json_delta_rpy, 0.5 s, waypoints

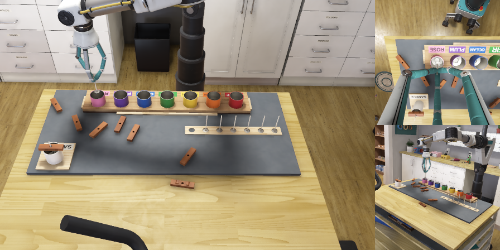R -221 -592 1013, 0 0 -100, 97 -24 0, 0, tips 0 -7 200, 5 3 200, -6 3 200. Base. Camera 333 -1473 1818, -15 67 -72, 97 26 3

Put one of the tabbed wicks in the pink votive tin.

{"arm": {"position": {"x": -1.7, "y": 0.0, "z": -9.1}, "rotation": {"roll": -0.1, "pitch": 0.4, "yaw": 0.0}, "thumb": {"thumb_x": 0.0, "thumb_y": 1.3, "thumb_z": 0.0}, "index": {"index_x": -2.7, "index_y": -1.9, "index_z": -1.2}, "middle": {"middle_x": 3.1, "middle_y": -1.4, "middle_z": -0.4}}, "base": {"forward": -0.4, "left": 0.1, "turn_left": 0.0}}
